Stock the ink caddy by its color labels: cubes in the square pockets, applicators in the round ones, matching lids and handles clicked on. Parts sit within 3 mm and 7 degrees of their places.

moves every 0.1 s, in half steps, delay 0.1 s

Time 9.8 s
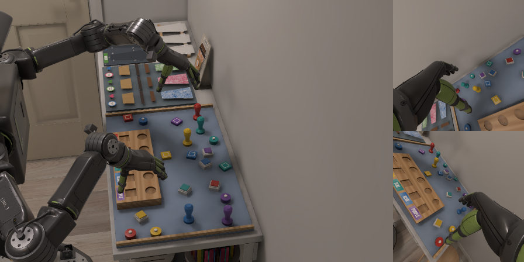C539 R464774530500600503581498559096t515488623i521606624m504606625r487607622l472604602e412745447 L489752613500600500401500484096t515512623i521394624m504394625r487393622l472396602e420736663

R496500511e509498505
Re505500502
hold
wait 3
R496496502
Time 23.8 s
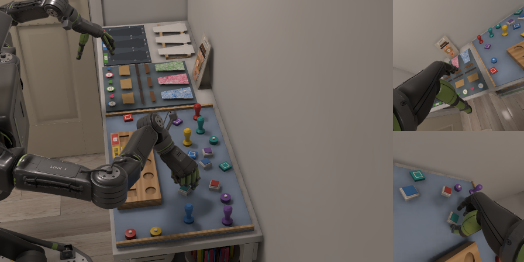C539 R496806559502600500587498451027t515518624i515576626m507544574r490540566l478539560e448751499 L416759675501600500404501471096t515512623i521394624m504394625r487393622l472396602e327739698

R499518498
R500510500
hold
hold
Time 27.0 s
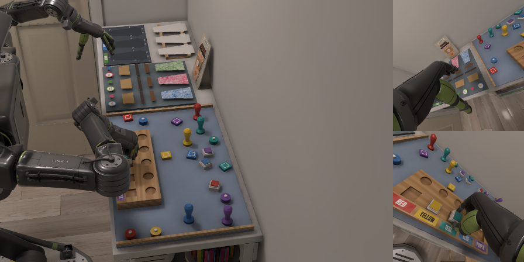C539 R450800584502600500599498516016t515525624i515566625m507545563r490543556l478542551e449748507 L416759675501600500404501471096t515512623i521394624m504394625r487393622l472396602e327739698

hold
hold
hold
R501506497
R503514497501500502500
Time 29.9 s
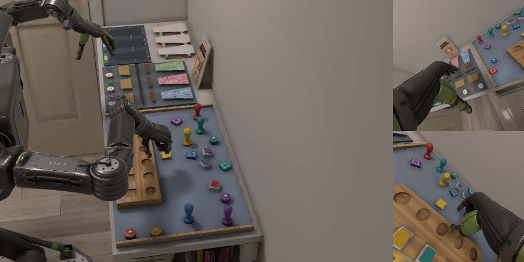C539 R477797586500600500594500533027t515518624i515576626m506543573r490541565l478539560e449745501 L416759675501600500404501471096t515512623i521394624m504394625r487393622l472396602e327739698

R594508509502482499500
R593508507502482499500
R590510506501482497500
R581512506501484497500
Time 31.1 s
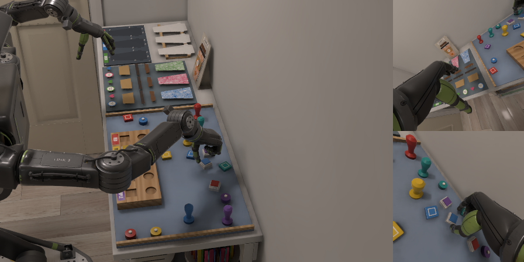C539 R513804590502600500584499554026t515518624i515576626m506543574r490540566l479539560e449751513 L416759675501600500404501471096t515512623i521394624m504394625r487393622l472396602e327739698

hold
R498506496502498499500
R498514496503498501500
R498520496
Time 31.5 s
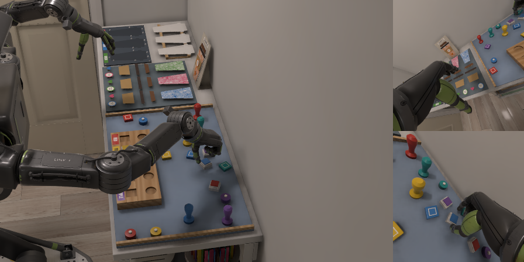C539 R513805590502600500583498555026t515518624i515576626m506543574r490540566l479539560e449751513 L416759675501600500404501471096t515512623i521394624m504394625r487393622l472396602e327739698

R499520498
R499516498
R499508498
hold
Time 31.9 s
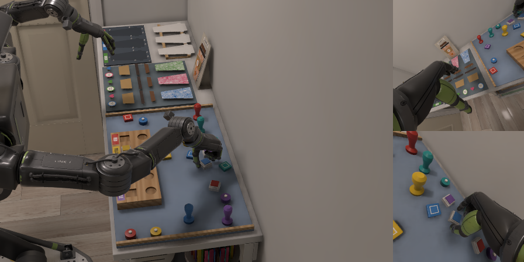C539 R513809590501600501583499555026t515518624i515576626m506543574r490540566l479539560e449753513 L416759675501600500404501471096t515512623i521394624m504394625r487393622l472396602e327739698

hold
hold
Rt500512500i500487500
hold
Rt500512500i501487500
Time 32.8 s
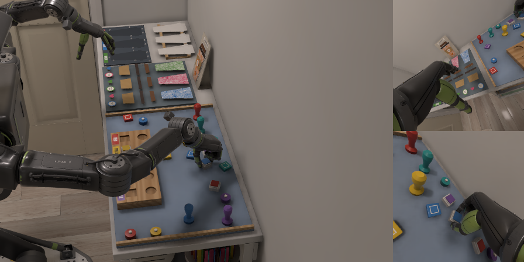C539 R513810590501600501583499555016t515524625i515566626m506543573r490540565l478539559e449754513 L416759675501600500404501471096t515512623i521394624m504394625r487393622l472396602e327739698

R497480499t501517496i502485496m500500497r500500497l501501497
R491466495m500500497r500500497
R481458491500504500500m500500497l500500498
R460460483500508500500t502516496m500500497r500500497l500500498
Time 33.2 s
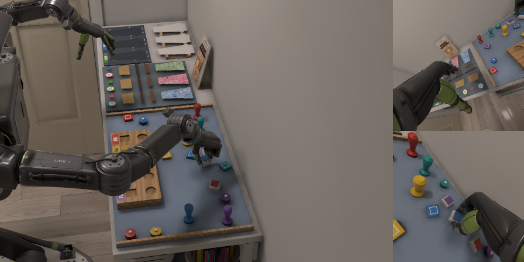C539 R511804589501600501584499554015t515525625i515566626m506543569r490540561l479540555e449751511 L416759675501600500404501471096t515512623i521394624m504394625r487393622l472396602e327739698

R431472473500514500500
R413482466500518500500m500500497r500501497l500501498
R408488464500518500500
R408490464498518501500t501515496m500500497l500501498
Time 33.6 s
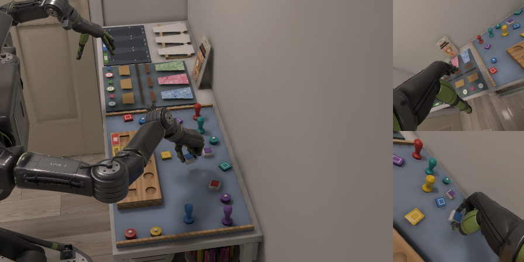C539 R497800584502600501589498545015t515525624i515567626m506543566r490541558l479541553e449747501 L416759675501600500404501471096t515512623i521394624m504394625r487393622l472396602e327739698

R409492466498518501500m500501498r499501498
R409492466500518500500e491504469
R408492464501518502500
R408492464499518503500
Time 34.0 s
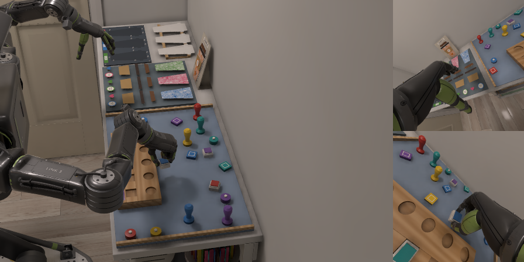C539 R477798577503600501594497533015t515525624i515567626m506544563r490542556l478541551e446746492 L416759675501600500404501471096t515512623i521394624m504394625r487393622l472396602e327739698

R408494464498518501500
R416496467498518501500
R426498471499516503500
R445506480499510503500
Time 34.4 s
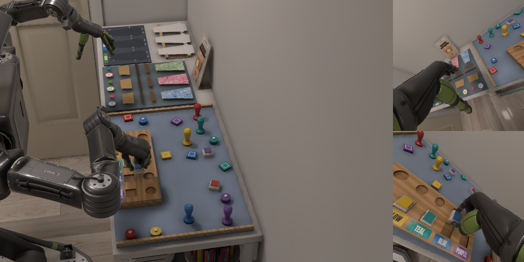C539 R458797569503600501598497520015t515525624i515567626m506544563r490542556l478541551e445746488 L416759675501600500404501471096t515512623i521394624m504394625r487393622l472396602e327739698

R471516489
R491516495498502501500
R499508498
R500504500
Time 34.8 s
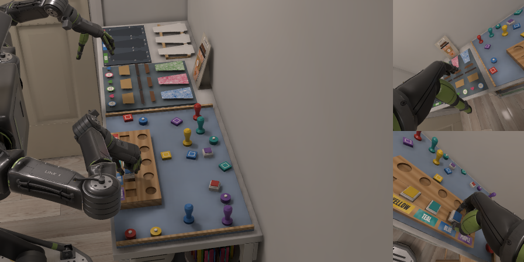C539 R453800567502600500599498516015t515525624i515567626m506544563r490542556l478541551e445748488 L416759675501600500404501471096t515512623i521394624m504394625r487393622l472396602e327739698

hold
hold
hold
R499504498499502503500
R499510498500504504500
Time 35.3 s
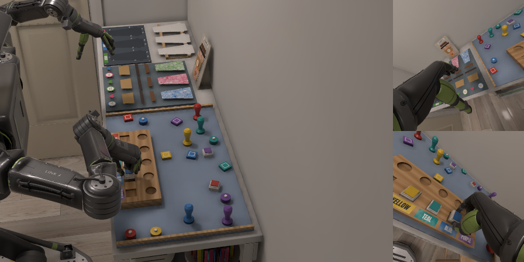C539 R453800568502600500599498516015t515525624i515567626m506544563r490542556l478541551e445748489 L416759675501600500404501471096t515512623i521394624m504394625r487393622l472396602e327739698

R499510498
R499508498
R499508498
R499508498
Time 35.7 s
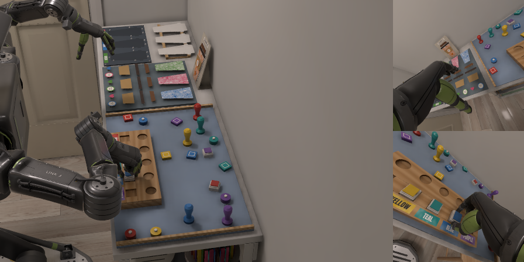C539 R453803568500600500599500514015t515525624i515567626m506544563r490542556l478541551e445750489 L416759675501600500404501471096t515512623i521394624m504394625r487393622l472396602e327739698

R499506498
R499504498
hold
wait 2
Rt501508498i501492498
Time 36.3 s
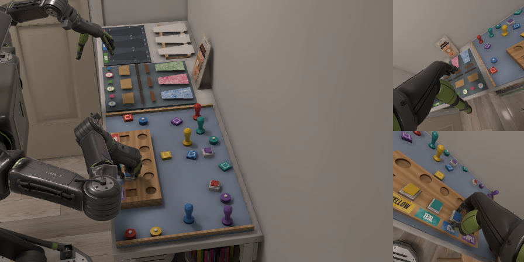C539 R453803568501600500599499514015t515525624i515566626m506544563r490542556l478541551e445750489 L416759675502600500404501471096t515512623i521394624m504394625r487393622l472396602e327739698

R499502498t500501500i500500501
R499500498t500498500i500502500
R499496498t500496500i500505500
R498486496t500493500i500509499m500500502r500499502l500499502
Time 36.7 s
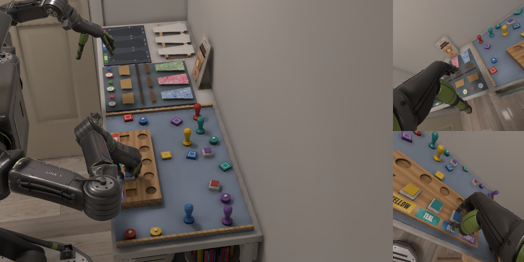C539 R453803568500600500599500514018t515523625i515568626m506544563r490542556l478541551e445750489 L416759675501600500404501471096t515512623i521394624m504394625r487393622l472396602e327739698

R501472497m500500506r500499506l500499504
R512464497500502500500t500498500i500504500r500499505l500499503
R531462495500506500500m500500506l501499505
R561476495500510500500m500499505r500500502
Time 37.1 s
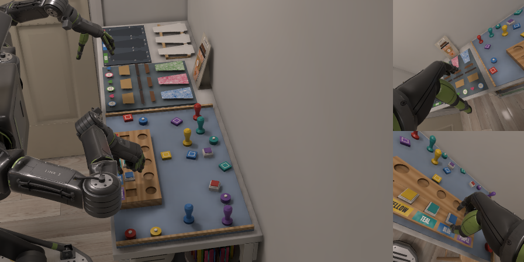C539 R454797567500600500599500513028t515517625i515576625m506544569r490541561l478540555e446747489 L416759675501600500404501471096t515512623i521394624m504394625r487393622l472396602e327739698

R587494494500514500500m500499504r500500502l501499504
R598504494499518498500m500500503r500500502l500500502
R600506493501518497500r500500502
R599506491501516497500r500500502
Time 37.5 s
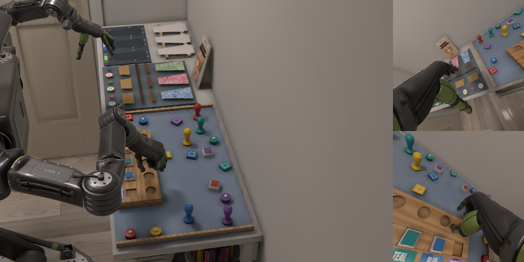C539 R473796567500600499600500502027t515518624i515576626m506543574r490540564l478539559e446746489 L416759675501600500404501471096t515512623i521394624m504394625r487393622l472396602e327739698

R597506492501516497500r500500502
R598508494501516497500
R598510494501516497500
R598510494501516497500
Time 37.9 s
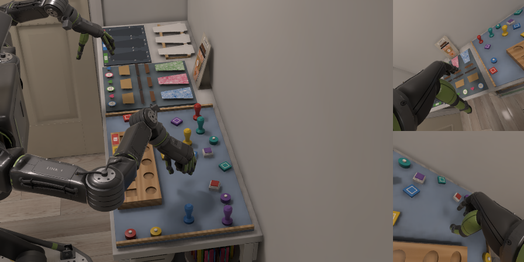C539 R495798565501600500599499490027t515518624i515576626m506544574r490540566l478539559e447746493 L416759675501600500404501471096t515512623i521394624m504394625r487393622l472396602e327739698

R595510493499516498500
R585510493499516498500
R570510495501512497500
R540514498501506497500
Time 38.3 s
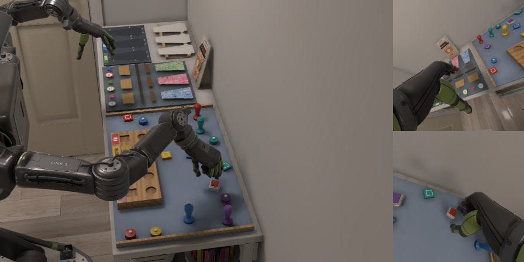C539 R515801564501600499597499478027t515518624i515576626m506544574r490540566l478539559e449748504 L416759675501600500404501471096t515512623i521394624m504394625r487393622l472396602e327739698

R514518498
R502514499501502497500
R500506500
hold
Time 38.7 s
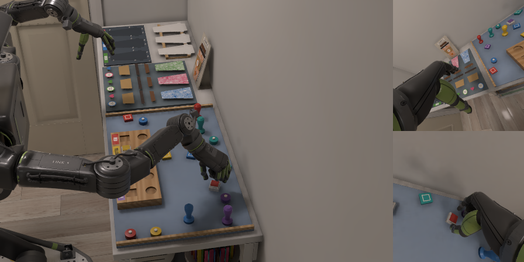C539 R519804564502600500597498475027t515518624i515576626m506544574r490540566l478539559e449750507 L416759675501600500404501471096t515512623i521394624m504394625r487393622l472396602e327739698

R497500499
hold
hold
hold
R498504496500498500500
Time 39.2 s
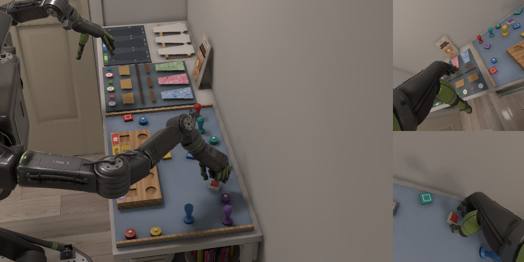C539 R519804564502600500597498475027t515518624i515576626m506544574r490540566l478539559e449750508 L416759675501600500404501471096t515512623i521394624m504394625r487393622l472396602e327739698

R498512495
R498518495
R498520496
R497516499
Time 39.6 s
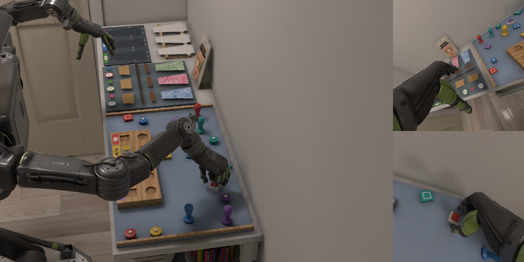C539 R519807563502600500597498476027t515518624i515576626m506544574r490540566l478539559e449751507 L416759675501600500404501471096t515512623i521394624m504394625r487393622l472396602e327739698

R498508501
hold
hold
R498498496
hold
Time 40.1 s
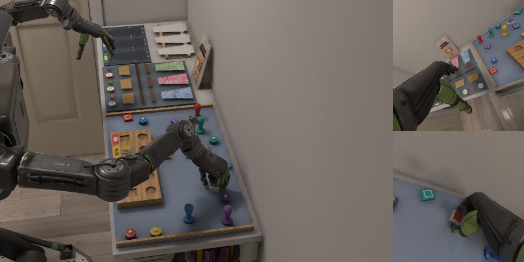C539 R519809564502600500597498476027t515518624i515576626m506544574r490540566l478539559e449752508 L416759675501600500404501471096t515512623i521394624m504394625r487393622l472396602e327739698

Rt500506500i500493500
Rt500512500i500487500
Rt500512500i500487500
Rt500510500i500493500
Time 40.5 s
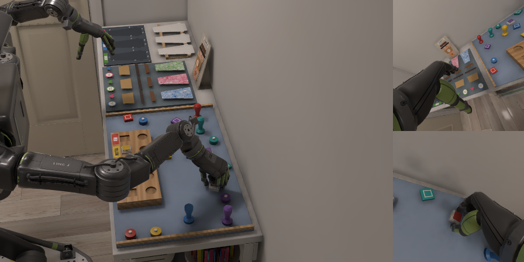C539 R519810564502600500597498476018t515523625i515570626m506544574r490540566l478539559e449752507 L416759675501600500404501471096t515512623i521394624m504394625r487393622l472396602e327739698

Rt501504499i501494498m500500499
Rt501509497i502488496m500500497r500500497l501500498
R499498498t502514495i503483494
R499486498i502485496m500500497r500500497l501501497
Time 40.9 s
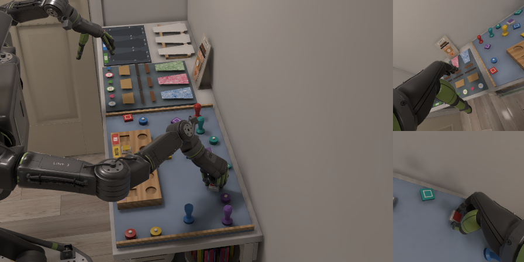C539 R519809564502600500597498476016t515524625i515567626m506544573r490540565l478539559e449752507 L416759675501600500404501471096t515512623i521394624m504394625r487393622l472396602e327739698

R496470500t502518496i502485496m500500497r500500497
R485460506500498500500t501517496m500500497l501500498
R471460519500494500500m500500497r500500497l500500498
R448470536500492500500
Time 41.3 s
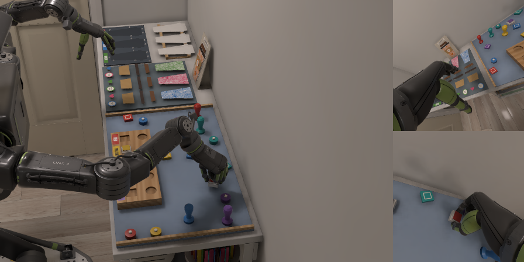C539 R518805564502600500597498477015t515525624i515567626m506544569r490540561l479540556e449750507 L416759675501600500404501471096t515512623i521394624m504394625r487393622l472396602e327739698

R426482550500490500500m500500497r500501497l500500498
R415490555498488501500
R416490557499486503500t502516496m500500497r500501498l500501498
R416490557501486502500
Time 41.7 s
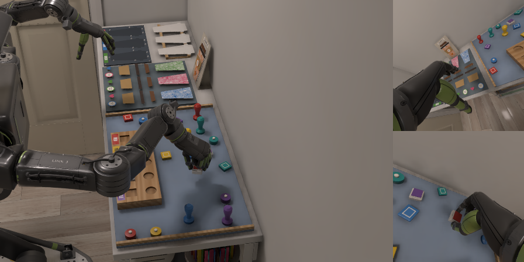C539 R504800575502600499599498484015t515525624i515567626m507544566r490541558l479540553e449747507 L416759675501600500404501471096t515512623i521394624m504394625r487393622l472396602e327739698

R416492557500488500500
R418492556500488500500m500501498r500501499l500501499
R416492559501486502500
R416492557501486502500e500506544
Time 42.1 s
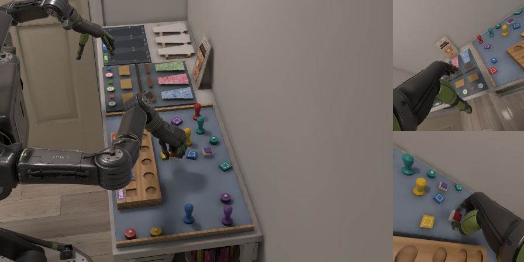C539 R485799588502600499600498494015t515525624i515567626m507544564r490542557l478541552e450746513 L416759675501600500404501471096t515512623i521394624m504394625r487393622l472396602e327739698

R416492557500488500500
R416494557500488500500
R416494557500486500500
R416496557500486500500
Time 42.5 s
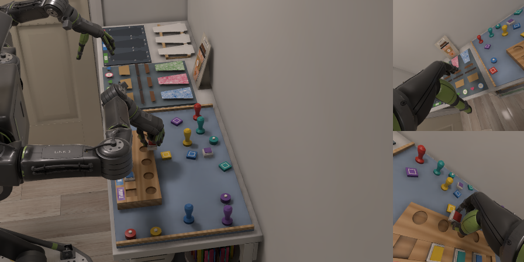C539 R467797601502600500600498504016t515525624i515567626m507545562r490542557l478542551e449747523 L416759675501600500404501471096t515512623i521394624m504394625r487393622l472396602e328739698

R418494556500488500500
R428496549501490502500
R439500540501490502500
R462510523
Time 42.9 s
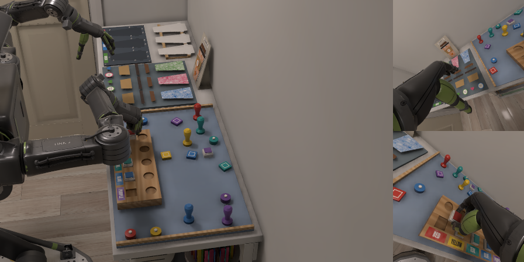C539 R449797613502600500599498513016t515525624i515567626m507545562r490542556l478542551e447746536 L416759675501600500404501471096t515512623i521394624m504394625r487393622l472396602e328739698

R485516506500498500500
R497512499
R499504498
R500500500
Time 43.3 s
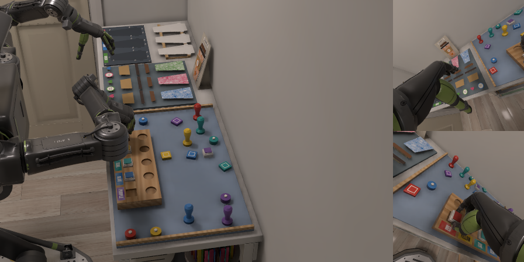C539 R444800616502600500599498516016t515525624i515567626m507545562r490542556l478542551e445748540 L416759675501600500404501471096t515512623i521394624m504394625r487393622l472396602e328739698

hold
hold
hold
R501502497499502503500
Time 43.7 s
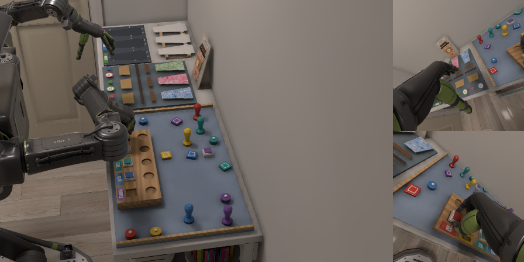C539 R444800617502600500599498516016t515525624i515567626m507545562r490542556l478542551e445748540 L416759675501600500404501471096t515512623i521394624m504394625r487393622l472396602e328739698

R504506498499504503500e498510505
R502508499e498510505
R499506498e497512503
R499506498e497506503 Le499498498
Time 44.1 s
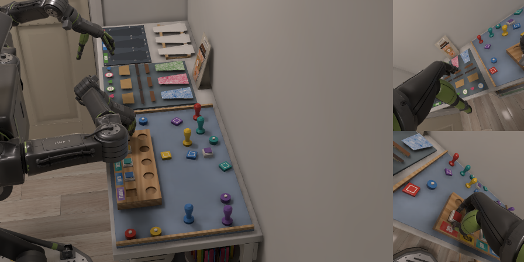C539 R445802617501600499599500514016t515525624i515567626m507545562r490542556l478542551e445749541 L416759675501600500404501471096t515512623i521394624m504394625r487393622l472396602e328740698

R499508498
R499508498
R499502498500500500500 L499496498
hold
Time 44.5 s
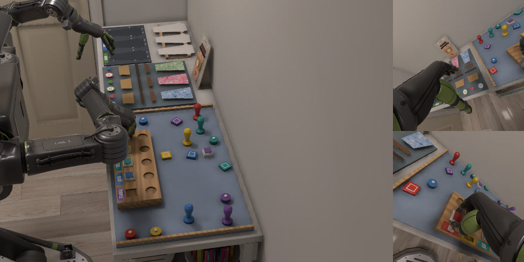C539 R445803617501600499599500514016t515525624i515567626m507545562r490542556l478542551e445751541 L416759675501600500404501471096t515512623i521394624m504394625r487393622l472396602e328740698

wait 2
Lm500501500
Li498500500m500515500r500508501l500501501
Li496500500m500547485r500538496l502520507
Li495500500m501555465r502563471l505552498
Lm502541453r502553450l507562471
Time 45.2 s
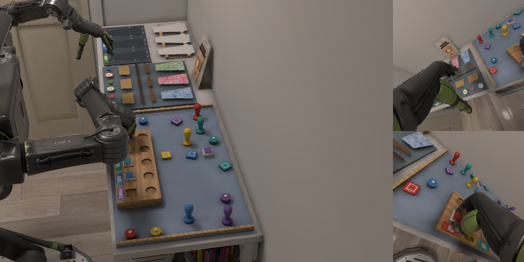C539 R445803617501600499599500514016t515525624i515567626m507545562r490542556l478542551e445751541 L416759675501600500404501471092t515512623i519394624m504415623r487407623l472401605e328740698

R499500498 Li498500500m502517465r502526452l505541452
Lr501504473
Lm501501495l500499483
hold
